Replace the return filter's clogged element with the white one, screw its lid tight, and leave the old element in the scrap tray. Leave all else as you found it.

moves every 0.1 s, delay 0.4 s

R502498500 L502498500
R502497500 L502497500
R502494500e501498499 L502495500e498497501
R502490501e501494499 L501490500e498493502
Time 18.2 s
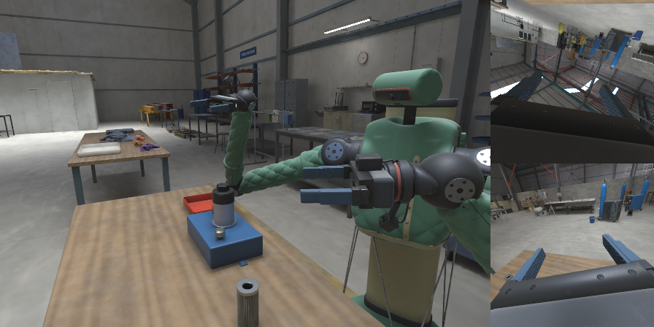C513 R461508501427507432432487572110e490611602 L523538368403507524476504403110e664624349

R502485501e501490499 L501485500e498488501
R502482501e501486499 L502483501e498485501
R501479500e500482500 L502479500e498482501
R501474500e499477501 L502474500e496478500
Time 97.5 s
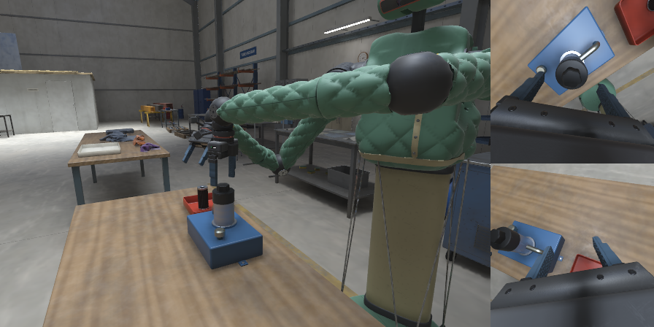C513 R449562515461574444418500557075e549588617 L482565468495600502545501589100e583496388

L530492487506500513500
L530491487506500513500
L525493490506500511500
L516495495504501507500
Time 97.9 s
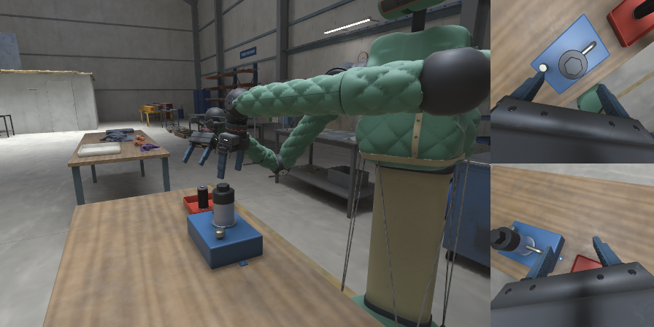C513 R449562515461574444418500557075e550588617 L488559465481598509545501589100e593496376

L507498498
hold
hold
hold
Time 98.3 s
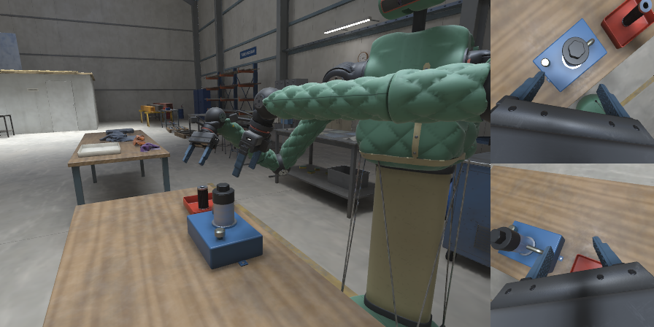C513 R449562515461574444418500557075e550588617 L499556460464592517545501589100e608500361

hold
hold
L503497499
hold
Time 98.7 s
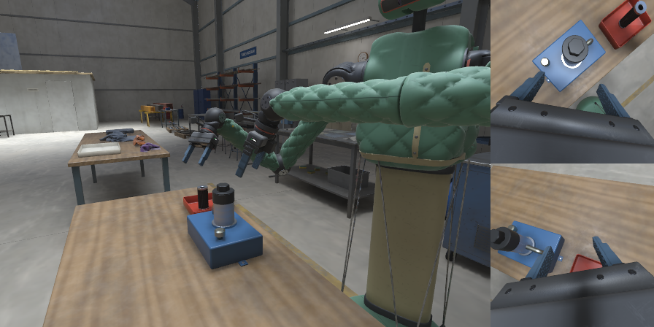C513 R449562515462574444418500557075e550588617 L500556459462591518545501589100e610501360

hold
L501499500
hold
hold
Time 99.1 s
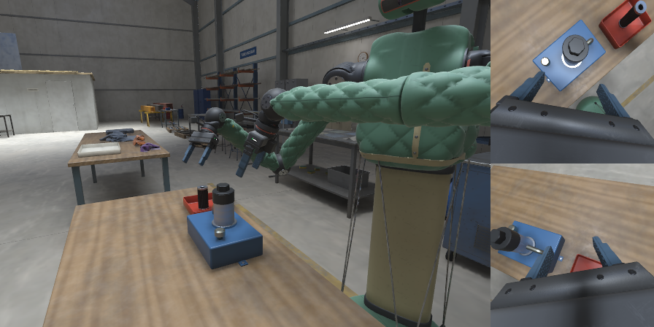C513 R449562515461574444418500557075e550588617 L501556459462591518545501589100e611501359

hold
hold
hold
hold
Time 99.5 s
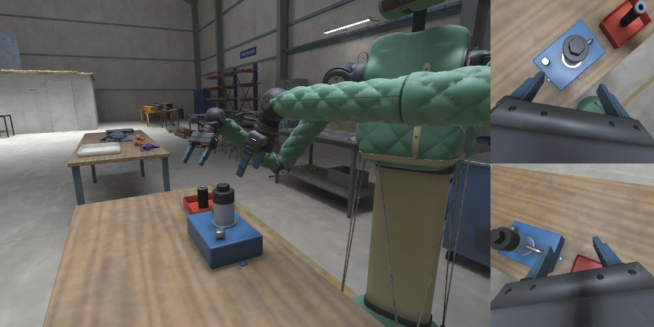C513 R449562515461574444418500557075e550588617 L501556459462591518545501589100e611501359

hold
hold
hold
hold
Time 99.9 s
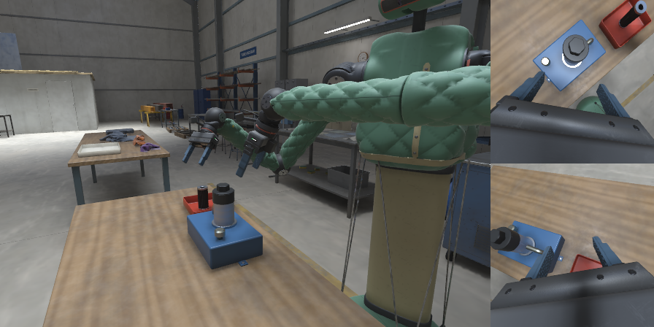C513 R449562515461574444418500557075e550588617 L501556459462591518545501589100e611501359

done
